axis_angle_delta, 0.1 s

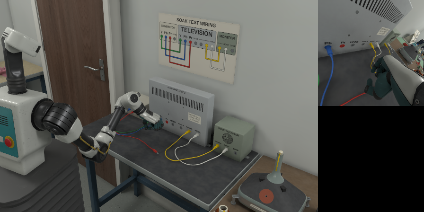R 550 -313 864, 7 -2 -100, 34 -94 4, 10, tips 18 29 106, 17 65 108, 6 44 74, -10 40 66, -22 39 60. Base. Camera -699 -936 1703, 81 38 -44, 43 -90 0

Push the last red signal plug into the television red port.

position: -1.7 -0.9 -0.5; rotation: -0.42 0.47 0.78 9.6; gripper: 1.0; thumb: -0.1 -0.1 0.0; index: -0.1 0.0 0.0; middle: 0.0 0.0 0.0; ring: 0.0 0.0 0.0; little: 0.0 0.0 0.0
base: 0.0 0.0 0.0
